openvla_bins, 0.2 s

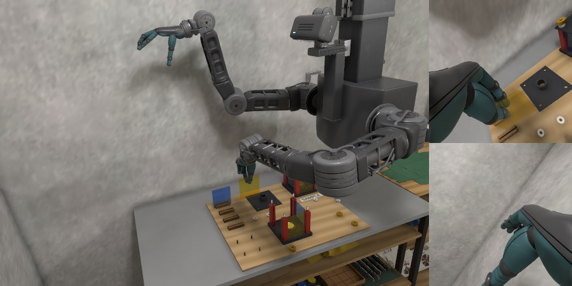R -219 -323 1114, -49 84 22, -84 -39 -38, 96, tips 15 -12 123, 21 106 124, 4 106 125, -13 107 122. L 138 149 1227, 9 92 39, 23 36 -90, 0, tips 15 -38 124, 24 -52 125, 7 -51 125, -10 -42 56. Base. Camera 830, -10 -91 -39

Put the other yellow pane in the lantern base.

128 128 128 128 128 128 255 128 128 128 128 128 128 128 128 128 128 128 128 157 118 109 127 128 128 0 128 128 128 128 128 128 128 128 128 128 127 127 128 128 128
